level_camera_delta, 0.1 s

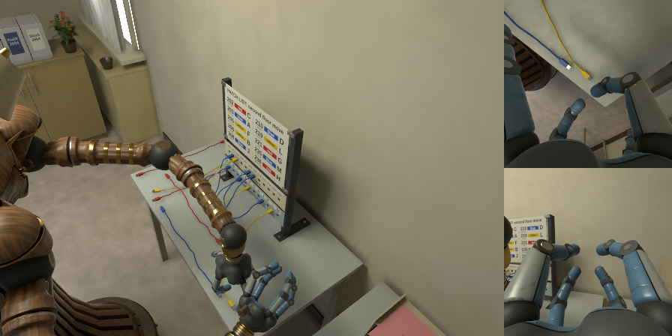R 106 920 581, 59 -42 69, 73 65 -23, 49, tips 0 -35 179, 35 0 179, 0 34 179, -35 0 179. L -48 1140 672, -2 100 0, 83 1 55, 21, tips 0 20 163, 146 0 158, 0 -20 163, -146 0 157. Base. Camera 2049, 1 65 76, 100 -2 0

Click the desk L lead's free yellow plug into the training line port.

R500500501t500500500i500500500m500500500r500500500 L502538496499500498501t500500500i499500501m500500500r500500500 B500500500
